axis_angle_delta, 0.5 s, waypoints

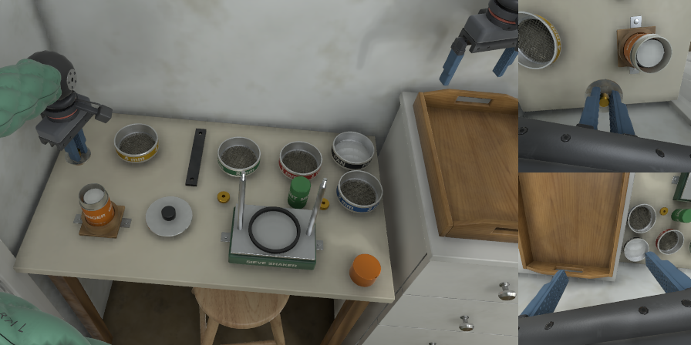R 696 -251 1148, 0 0 -100, 0 100 0, 110. L 854 517 934, 0 1 -100, -79 61 0, 14. Base. Camera 165 368 1709, 56 -22 -80, -28 -96 7

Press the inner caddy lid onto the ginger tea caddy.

right position: 0.0 0.0 0.1; rotation: 0.21 -0.97 -0.11 0.1
left position: -7.1 -1.2 0.4; rotation: -0.01 0.02 -1.00 18.0; gripper: 0.8
base: 0.0 0.0 0.0
